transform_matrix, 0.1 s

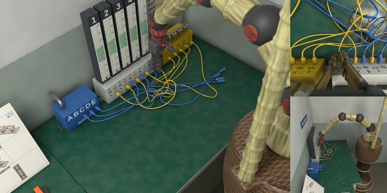R 746 156 58, 5 2 -100, -41 91 0, 12. Base. Camera -396 584 1186, 64 -20 -74, -36 -93 -6
matrix: -0.908 -0.415 0.051 0.746 -0.414 0.910 0.025 0.156 -0.056 0.001 -0.998 0.058; gripper: 0.012
base: 0.000 0.000 0.000

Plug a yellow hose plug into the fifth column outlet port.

matrix: -0.907 -0.415 0.069 0.759 -0.414 0.910 0.030 0.161 -0.075 -0.001 -0.997 0.061; gripper: 0.000
